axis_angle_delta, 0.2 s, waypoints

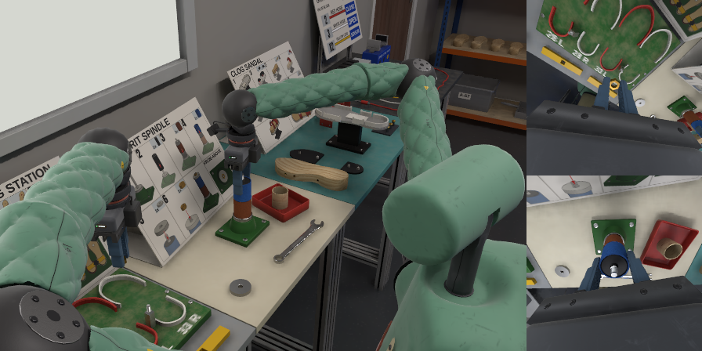R 565 -390 993, 0 0 -100, 0 -100 0, 44. L 631 46 1076, 0 0 -100, 24 -97 0, 16. Camera 144 668 1681, 28 -82 -50, -94 -33 1

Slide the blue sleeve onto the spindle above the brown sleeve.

right position: 0.0 0.1 -0.3; rotation: 0.76 -0.60 -0.23 0.2; gripper: 3.6
left position: 0.0 0.0 0.0; gripper: 0.9
